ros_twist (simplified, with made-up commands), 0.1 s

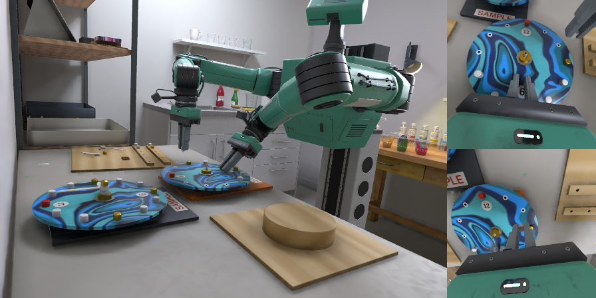R 582 -70 106, 0 0 -100, 8 -100 0, 12. L 478 16 52, 69 0 -72, 1 -100 0, 13. Base. Camera 962 800 292, -51 -84 -19, -86 50 8

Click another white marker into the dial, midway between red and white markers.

right_twist: {linear: {x: 0.023, y: 0.234, z: -0.001}, angular: {x: 0.03, y: -0.01, z: 0.08}}
right_gripper: {position: 0.000}
left_twist: {linear: {x: 0.000, y: 0.003, z: 0.000}, angular: {x: 0.00, y: 0.00, z: 0.00}}
left_gripper: {position: 0.013}
cmd_vel: {linear: {x: 0.000, y: 0.000}, angular: {z: 0.00}}
